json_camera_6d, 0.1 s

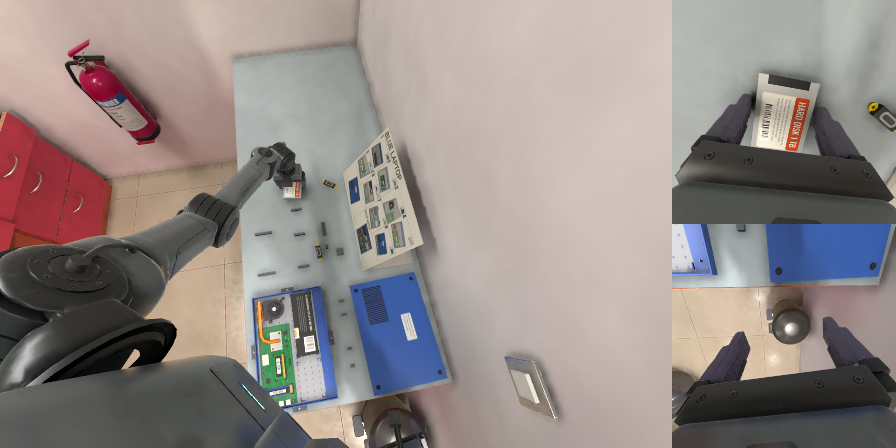R 139 507 656, 5 25 97, 94 -35 4, 94. L -168 -152 1060, 1 28 96, 100 -1 -1, 80. Base. Head 41 69. Camera 955, 0 -36 -93
{"right": {"position": [0.139, 0.507, 0.656], "rotation": [-0.344, -0.905, 0.252, 0.938, -0.346, 0.037], "gripper": 0.094}, "left": {"position": [-0.168, -0.152, 1.060], "rotation": [-0.010, -0.961, 0.277, 1.000, -0.013, -0.010], "gripper": 0.080}, "base": [0.000, 0.000, 0.000], "head": [0.710, 1.201]}

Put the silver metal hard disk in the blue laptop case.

{"right": {"position": [0.139, 0.507, 0.656], "rotation": [-0.343, -0.905, 0.252, 0.938, -0.346, 0.037], "gripper": 0.094}, "left": {"position": [-0.168, -0.152, 1.060], "rotation": [-0.010, -0.961, 0.277, 1.000, -0.013, -0.010], "gripper": 0.059}, "base": [0.000, 0.000, 0.000], "head": [0.711, 1.201]}
